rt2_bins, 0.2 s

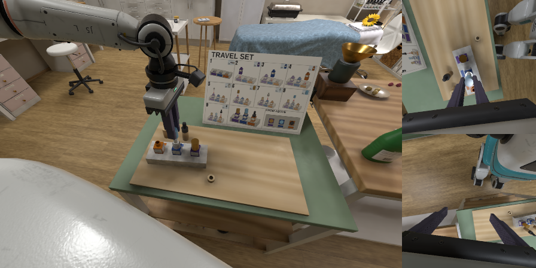R 298 -224 348, 0 0 -100, 0 100 0, 128. L 396 260 150, 0 0 -100, -98 -21 0, 23. Base. Head 27 48. Camera 140 36 506, 60 30 -74, 45 -89 0

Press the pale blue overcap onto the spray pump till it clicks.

0 128 128 128 128 128 128 0 128 128 125 128 128 128 254 128 128 128 128 128
